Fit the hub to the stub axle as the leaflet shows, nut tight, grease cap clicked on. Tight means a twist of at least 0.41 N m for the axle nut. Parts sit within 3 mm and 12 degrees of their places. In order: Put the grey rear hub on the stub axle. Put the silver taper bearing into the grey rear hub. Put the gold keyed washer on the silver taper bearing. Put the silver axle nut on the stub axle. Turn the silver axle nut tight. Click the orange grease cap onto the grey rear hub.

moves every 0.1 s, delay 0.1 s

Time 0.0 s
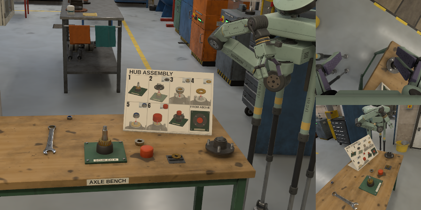C521 R633633699529586457426492433120e586616803

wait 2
B500502498
B501504497
B501506495
B501508494
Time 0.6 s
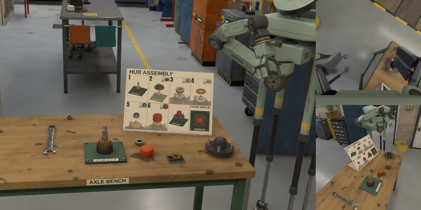C521 R633633698529586457426492434120e587616802

B501510492
B502511491
B502513489
B502515488
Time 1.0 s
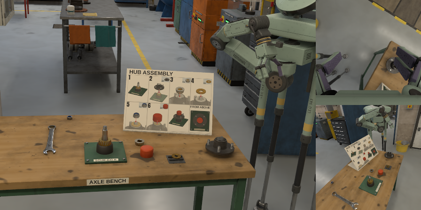C521 R633633696528586456424492436120e590616802

B502517486
B503518485
B503520483
B503522482
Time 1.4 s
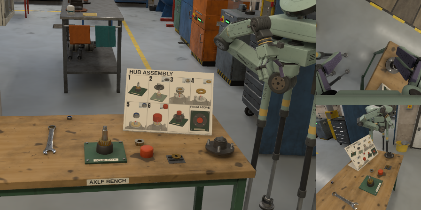C521 R633633693526586455421492439120e596616800

B503524481
B504526479
B505527477
B505528477
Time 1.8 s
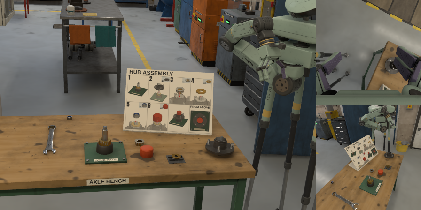C521 R634633688523586454417492444120e603616798

B504529476
B505531474
B505533473
B505534472
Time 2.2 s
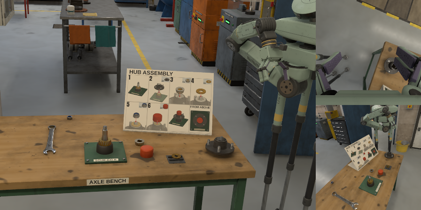C521 R634633683519586452413492451120e611616795

B506535471
B506536470
B506538469
B506539468
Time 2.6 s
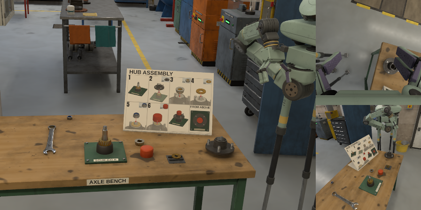C521 R633633678515586451410492458120e618616791

B507539468
B507540467
B507541466
B507542465
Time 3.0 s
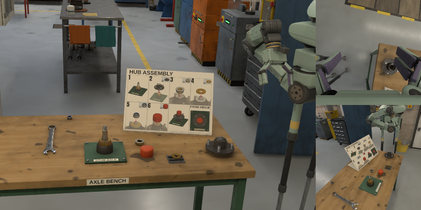C521 R631633670509586449406492468120e630616784

B507543464
B507544463
B507545463
B508546463
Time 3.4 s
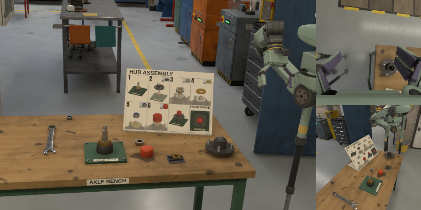C521 R629633663505586449403492477120e638616778

B508545463
B508545462
B507545462
B507546462
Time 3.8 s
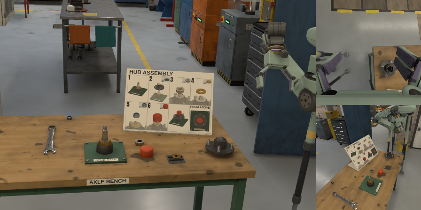C521 R625633655498586448401492490120e650616766

B508547461
B508546462
B508547462
B508547462
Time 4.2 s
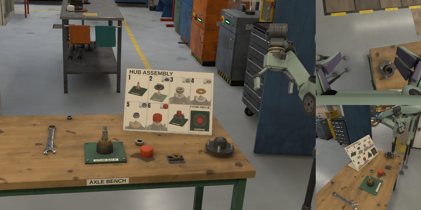C521 R622633649493586449400492500120e656616758

B508547461
B508546461
B508546462
B508546462
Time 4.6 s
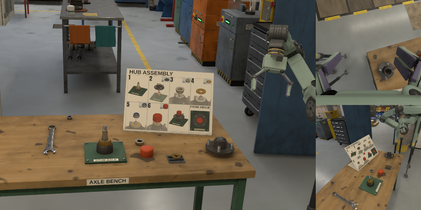C521 R617633643487586450401492512120e664616747

B507546463
B507545463
B508545463
B508543464
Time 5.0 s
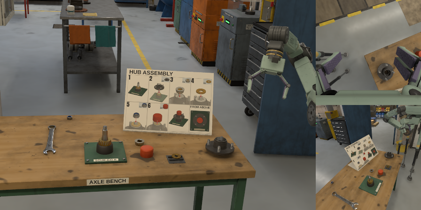C521 R611633636480586452403492524120e671616732

B507542465
B506541466
B506541467
B507540467
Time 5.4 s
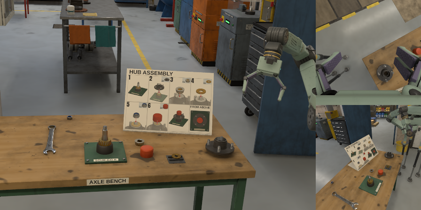C521 R606633632476586454406492533120e674616723

B507539467
B506537469
B506537470
B506536471
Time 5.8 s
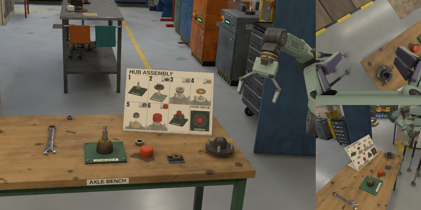C521 R600633628472586457410492542120e677616712

B505534472
B505533472
B505531474
B505530475
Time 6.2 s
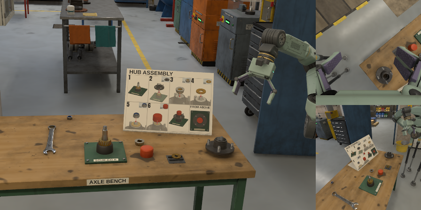C521 R595633625468586459414492550120e679616702

B504528477
B504528477
B504526479
B504524480
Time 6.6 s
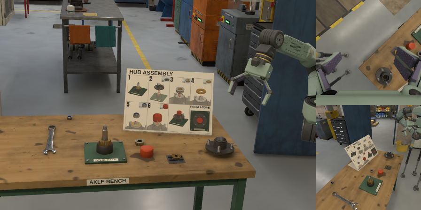C521 R590633623465586462417492556120e680616694

B504522482
B503521483
B502519485
B502517486
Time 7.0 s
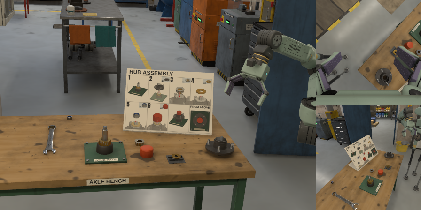C521 R586633621463586464421492560120e680616686

B503515487
B502514488
B502512490
B501510492
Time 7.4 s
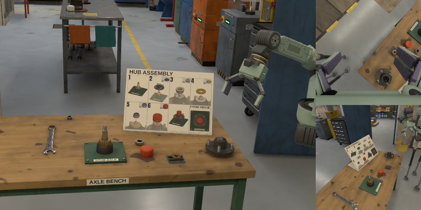C521 R584633621462586465423492563120e680616683

B501508494
B501506495
B501504496
hold
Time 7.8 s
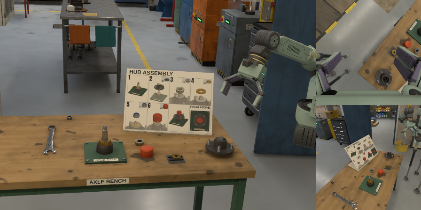C521 R583633620462586466424492564120e680616680

B500502499
B500503498
B500506495
B501509493
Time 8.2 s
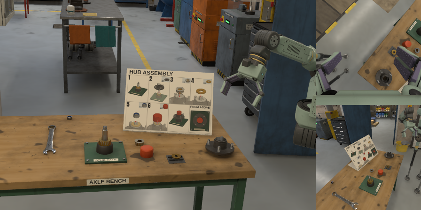C521 R582633620461586466425492565120e680616679

B501512490
B501515487
B501519484
B502522481
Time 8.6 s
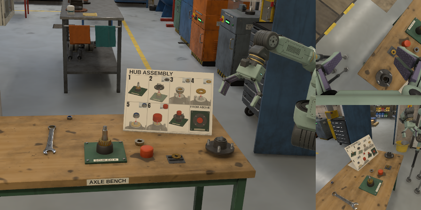C521 R581633620460586467427492567120e680616676

B502524480
B502527478
B502530475
B503532473
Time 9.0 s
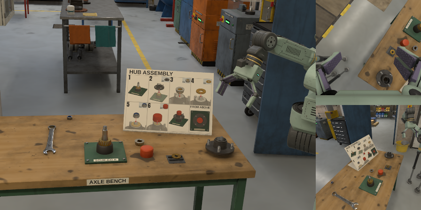C521 R577633618458586470431492572120e679616669

B503535471
B504536470
B504538468
B504540466
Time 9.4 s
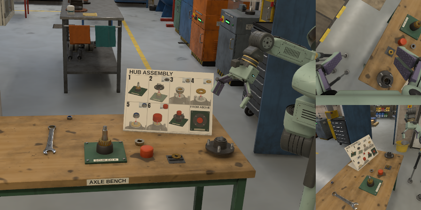C521 R572633617456586474438492578120e678616658

B503541465
B504543464
B504544463
B505545462
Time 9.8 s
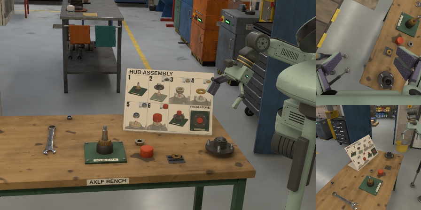C521 R565633616453586479446492584120e676616646

B505545462
B504545462
B504544462
B504545462
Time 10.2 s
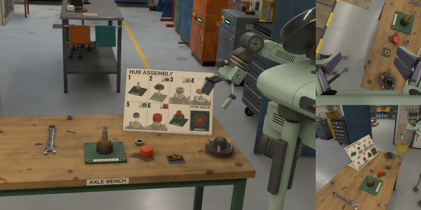C521 R558633616451586485458492590120e671616630

B505545462
B504545462
B504543464
B504541466
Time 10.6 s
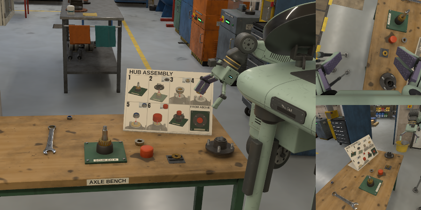C521 R551633616449586490467492594120e666616620

B504540466
B504539467
B503537469
B503535470
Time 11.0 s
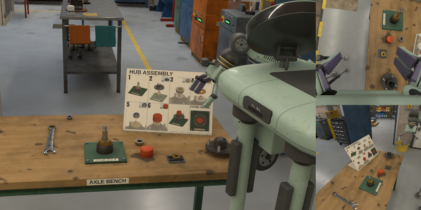C521 R545633617449586495477492597120e660616610

B503532473
B503530474
B502528476
B502526478
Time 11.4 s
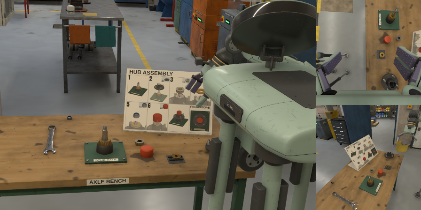C521 R541633619448586500486492599120e653616600

B502522482
B502520484
B501516486
B501513489
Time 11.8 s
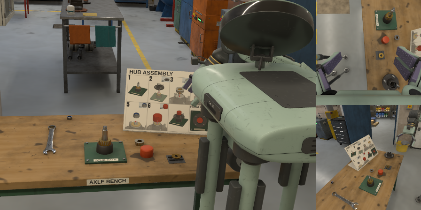C521 R538633620448586502490492599120e649616596

B500510492
B500507494
hold
hold
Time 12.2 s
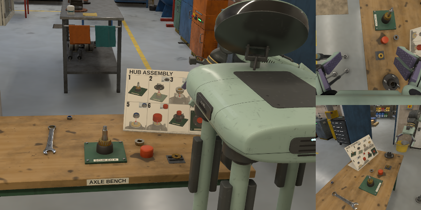C521 R536633620449586503492492599120e647616593

R501501501500500500496
R504504504500502501500
R508509508499504502484
R516518516499508504500
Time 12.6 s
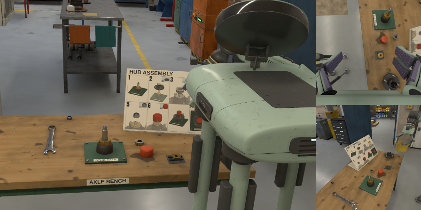C521 R538635622448585504495492600113e649618592

R523526524499512505474
R530532530499516506500
R534537534499518507477
R535539536500518508500e517536464
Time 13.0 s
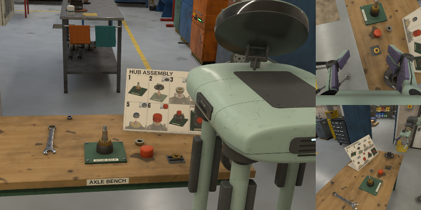C521 R548646633443581513514494599085e655628585

R535538536501518508491
R535538536501518507500
R536539537502519507500
R536538536503519507500
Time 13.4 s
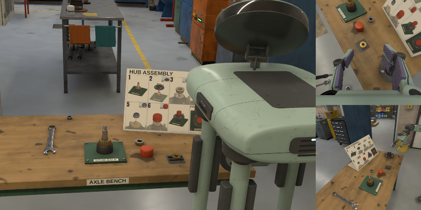C521 R563663649438573528540498592071e661644572

R536537535503519507500
R531533532503516506500
R526529529503514504500e499515489
R518519521502510502500e500505493
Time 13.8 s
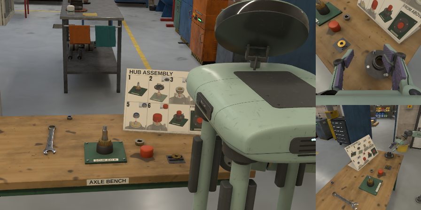C521 R576678663440565546561500579071e662658562

R511511513502506501500
R505505507
R502502502500501500500
hold
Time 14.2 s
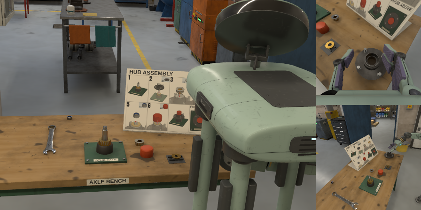C521 R580683668443563552567500574071e662661561

R500499500
hold
hold
R500506504500501500500
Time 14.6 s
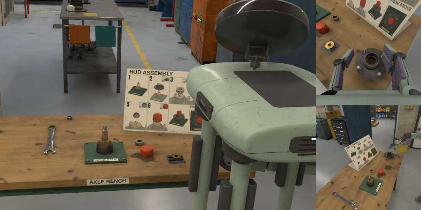C521 R580682668443564552567500574071e662661561

R501513508500502500500
R501520509500502500500
R501524508501502499500
R501525504e499509500
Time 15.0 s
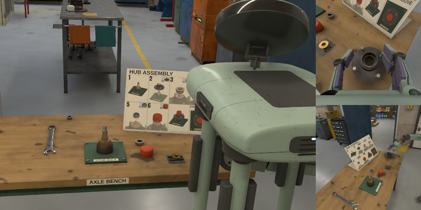C521 R581689671444564553569500572071e662663562

R501525501500501500500e499510497
R501520500e499509497
R500514500e499505499
R500508500
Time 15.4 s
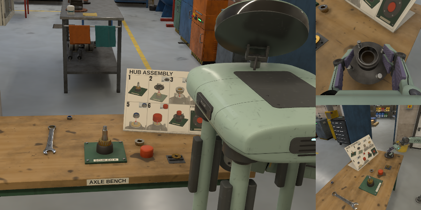C521 R581699672445563554570500572071e661667562

hold
hold
hold
R500499500500500500472
hold
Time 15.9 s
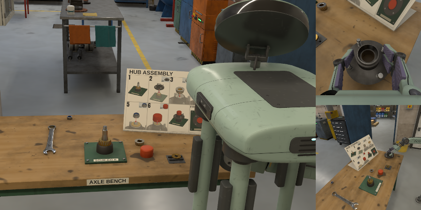C521 R581700672445563554570500572070e661668562

R500500500
hold
hold
hold
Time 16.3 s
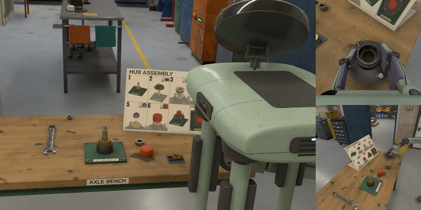C521 R581700672445563554570500572056e661668562

hold
hold
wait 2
R500495500
R499489500
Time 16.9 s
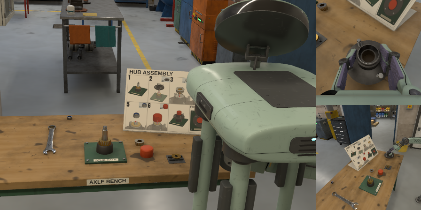C521 R581700672445563554570500572056e661667562

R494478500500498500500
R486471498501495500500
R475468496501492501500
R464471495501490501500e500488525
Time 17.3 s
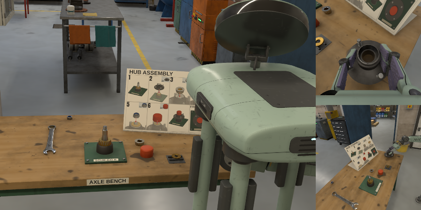C521 R577692672443564551566500575056e662663567

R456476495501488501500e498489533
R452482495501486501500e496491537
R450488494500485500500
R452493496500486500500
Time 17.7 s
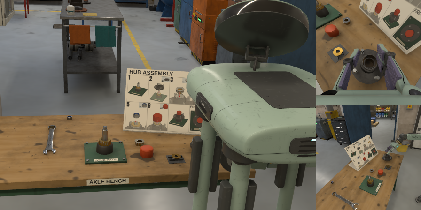C521 R560683670435564541553500584043e660659578

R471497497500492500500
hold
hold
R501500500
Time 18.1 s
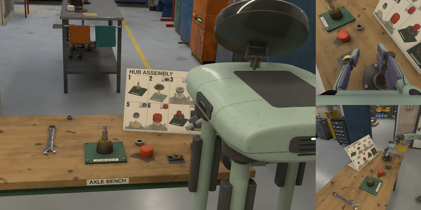C521 R547681668430564533542500591043e657658590

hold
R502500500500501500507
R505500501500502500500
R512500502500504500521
